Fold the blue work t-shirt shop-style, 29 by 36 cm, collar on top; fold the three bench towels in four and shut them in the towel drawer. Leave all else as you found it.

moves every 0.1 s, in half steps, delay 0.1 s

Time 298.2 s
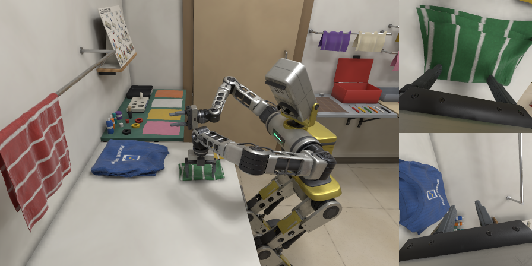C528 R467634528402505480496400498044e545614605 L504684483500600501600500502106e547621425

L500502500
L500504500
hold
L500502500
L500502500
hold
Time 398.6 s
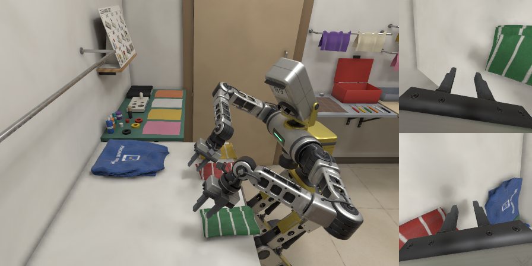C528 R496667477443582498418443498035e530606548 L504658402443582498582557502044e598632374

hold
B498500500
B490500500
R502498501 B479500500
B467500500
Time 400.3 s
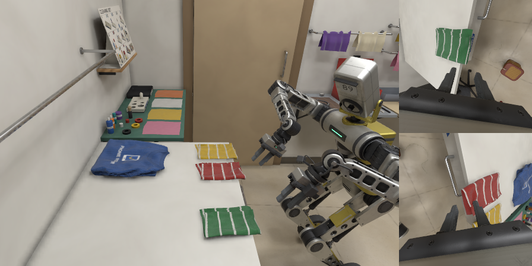C528 R569667489443582498418443498035e602606560 L577658414443582498582557502044e669632385

B479500500
B490500500
hold
hold
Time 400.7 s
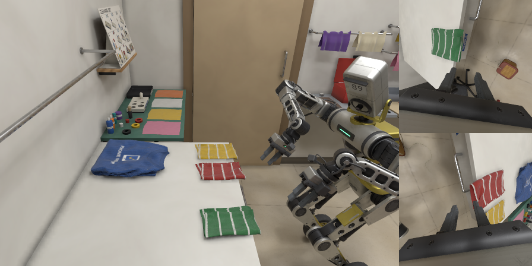C528 R577667491443582498418443498035e612606562 L585658416443582498582557502044e679632387

hold
hold
R500510490
R498522479
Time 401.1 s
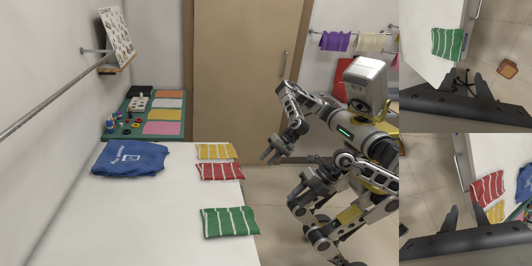C528 R577667490443582498418443498035e612606562 L585658416443582498582557502044e679632387

R494534467
R492542460500500500497
R490546459
R488544462
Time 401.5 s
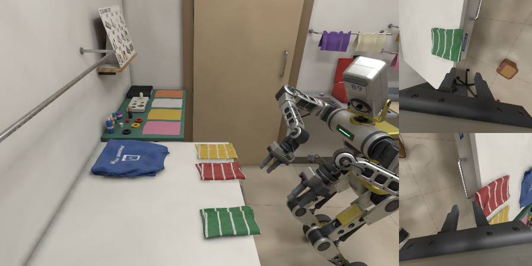C528 R576675483443582498418443498032e611610555 L585658416443582498582557502044e679632387

R484540467
R484540471
R480540473
R476538476500500500497
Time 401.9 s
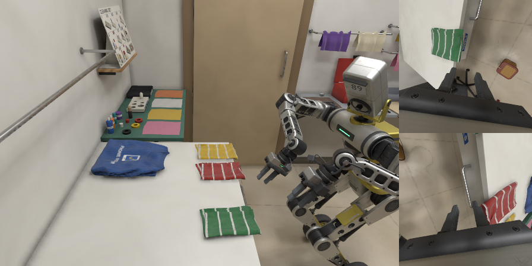C528 R571685475443582498418443498032e610620545 L585658416443582498582557502044e679632387

R472536478e505526472
R469536478
R468534480
R467532484
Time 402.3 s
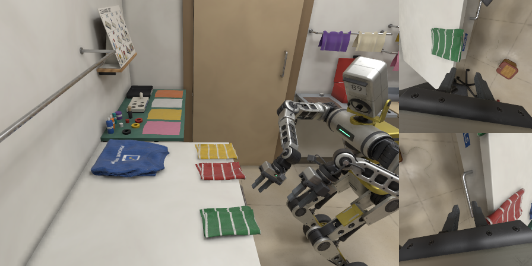C528 R566692471443582499418443498029e611624540 L585658416443582498582557502044e679632387

R469528488
R474526492
R479524495
R482522497
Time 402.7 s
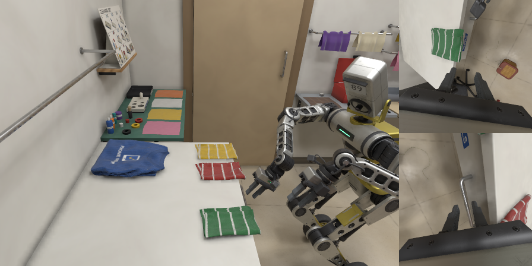C528 R559698469443582499418443498029e612632535 L585658416443582498582557502044e679632387

R486520500
R486520500
R486518500
R486518500
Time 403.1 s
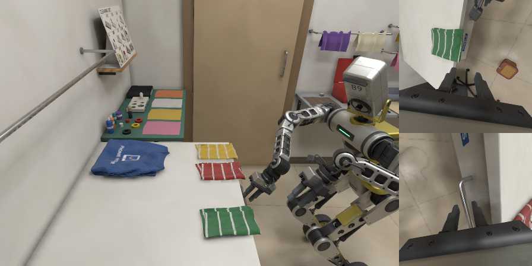C528 R556703469443582499418443498029e613636534 L585658416443582498582557502044e679632387

R488516499
R491514499
R493512500
R493510500
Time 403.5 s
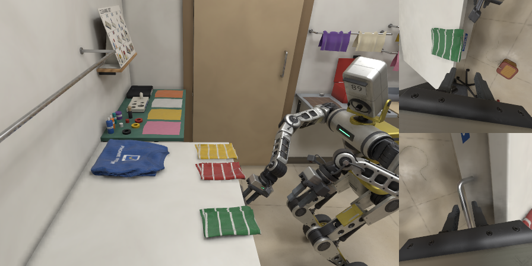C528 R554706468443582499418443498029e613640532 L585658416443582498582557502044e679632387

R496508499
R497506500
hold
R500500500
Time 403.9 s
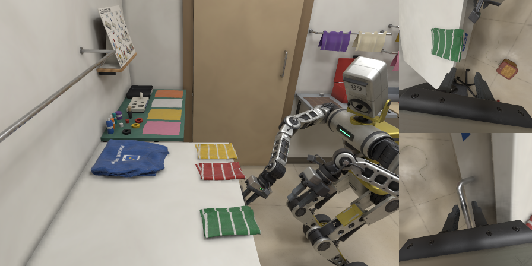C528 R553708469443582499418443498029e614641531 L585658416443582498582557502044e679632387

hold
hold
R500500500500500500485
hold
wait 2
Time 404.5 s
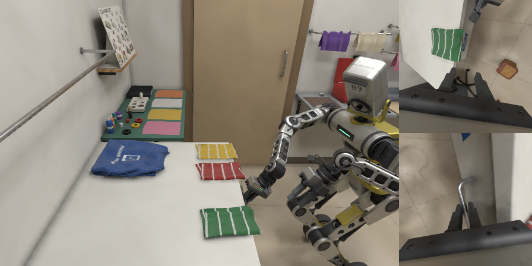C528 R553708469443582499418443498014e614641531 L585658416443582498582557502044e679632387

R500500500500500500486
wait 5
R500498500
R503498500499500502500
R508498499
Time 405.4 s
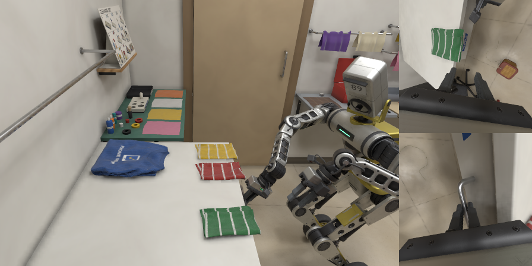C528 R553708469443582499418443497012e614641532 L585658416443582498582557502044e679632387

R514498500
R519498501
R520498499
R522498501e497486505
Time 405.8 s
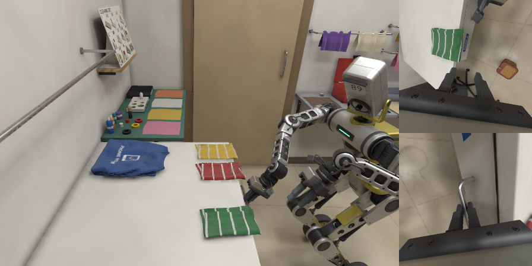C528 R555708469442582498418442497012e613640533 L585658416443582498582557502044e679632387

R524498500500500497500e497486505
R527498500e498488503
R529498501501500496500e498488503
R534498500499500494500
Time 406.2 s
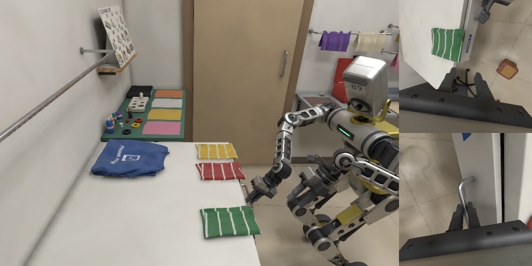C528 R560708469443582498418443497012e612638534 L585658416443582498582557502044e679632387

R536500501499500494500
R539500500499500494500
R540500502
R542500500499500494500
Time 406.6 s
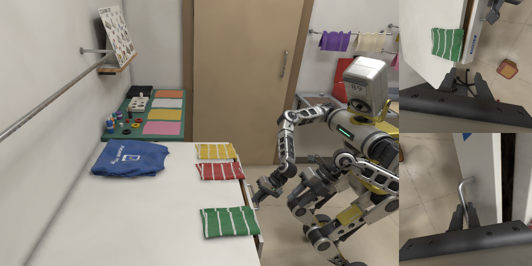C528 R567708469445584498416445497012e612635535 L585658416443582498582557502044e679632387

R540500502
R539500500499500494500
R539500500500500493500
R539500500e501490498
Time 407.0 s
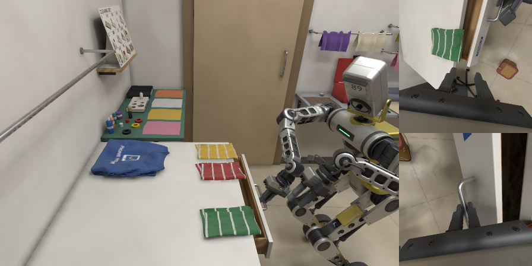C528 R576708469448585498415448497012e611633537 L585658416443582498582557502044e679632387

R539500500501500496500e502488497
R536500501501500496500e502490497
R536500501499500494500
R536500501499500494500
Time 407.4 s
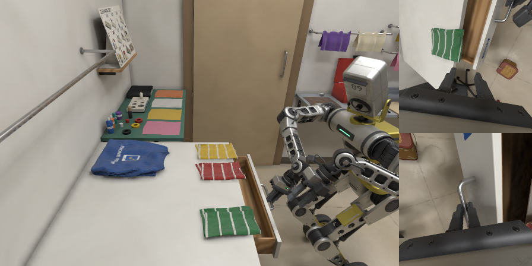C528 R583708469450587498414450497012e612631536 L585658416443582498582557502044e679632387

R536500501500500493500
R536500501
R536502501501500496500
R536502501501502496500
